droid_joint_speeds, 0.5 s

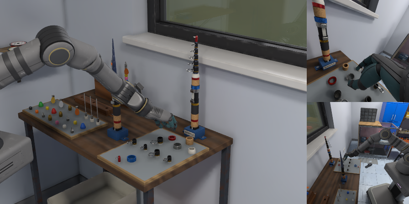R joints 53 60 28 84 65 -30 -25, 559 -353 96, 53 1 -85, 3 -100 0, 22, tips 13 15 105, 12 64 106, 5 37 63. Torso joints 563. Base. Camera -677 -905 748, 83 41 -38, 43 -90 -2

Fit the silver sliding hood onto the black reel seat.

[-0.02, 0.10, -0.02, -0.08, -0.09, 0.00, 0.09, 0.72, 0.000, 0.000, 0.000, 0.000, 0.000, 0.000, 0.000, 0.000, 0.000, 0.000, 0.000, 0.000, 0.000]
